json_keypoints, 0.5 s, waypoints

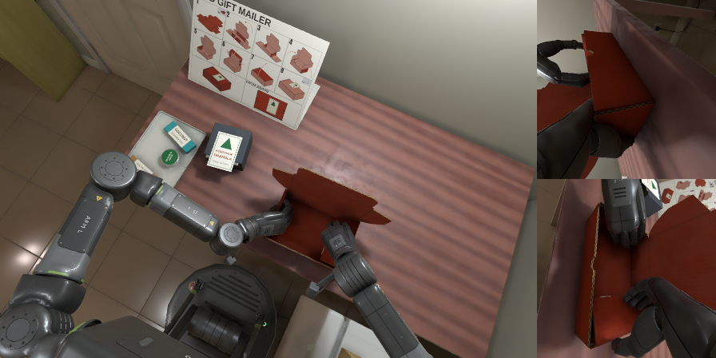R 432 -248 962, 13 -36 -92, 61 77 -21, 60, tips 11 6 124, 21 82 125, 4 81 126, -12 83 122, -28 85 109. L 462 -45 913, 75 16 -65, -18 98 4, 4, tips 16 -44 123, 22 -62 124, 5 -64 125, -12 -65 121, -28 -64 109. Base. Camera 273 -99 1870, 26 12 -96, 44 -90 1
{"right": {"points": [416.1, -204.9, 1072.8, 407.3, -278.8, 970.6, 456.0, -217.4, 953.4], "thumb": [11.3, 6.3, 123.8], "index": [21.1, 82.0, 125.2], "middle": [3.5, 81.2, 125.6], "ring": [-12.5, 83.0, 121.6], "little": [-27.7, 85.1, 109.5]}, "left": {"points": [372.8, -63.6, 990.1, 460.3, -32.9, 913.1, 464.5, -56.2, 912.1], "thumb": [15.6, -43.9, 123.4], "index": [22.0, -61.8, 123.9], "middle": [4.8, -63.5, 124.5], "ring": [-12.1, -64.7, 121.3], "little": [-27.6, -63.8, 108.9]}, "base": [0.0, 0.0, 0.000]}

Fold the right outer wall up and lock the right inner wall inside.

{"right": {"points": [416.6, -231.2, 1070.2, 421.2, -294.2, 963.2, 447.6, -236.6, 950.0], "thumb": [15.4, 17.7, 124.4], "index": [21.1, 76.8, 125.2], "middle": [3.8, 77.6, 124.7], "ring": [-12.5, 75.9, 121.6], "little": [-27.7, 78.1, 109.4]}, "left": {"points": [372.1, -62.8, 978.2, 461.6, -32.6, 903.5, 465.3, -52.2, 902.7], "thumb": [21.2, -81.4, 99.2], "index": [20.5, -44.7, 117.0], "middle": [4.9, -52.5, 120.2], "ring": [-11.8, -60.5, 120.1], "little": [-27.0, -62.0, 109.3]}}
